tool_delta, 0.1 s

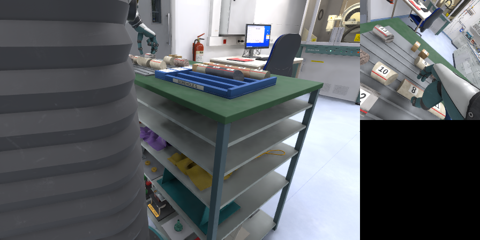R -173 90 1083, -1 100 -1, 79 1 62, 51, tips 15 14 124, 24 79 126, 6 80 125, -10 40 66, -21 39 60. Base. Camera 1060, 0 41 91, 100 -1 0

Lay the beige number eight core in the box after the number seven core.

R502498500499500502500t500500500i500500500m500500500r500500500l500500500 B500500500
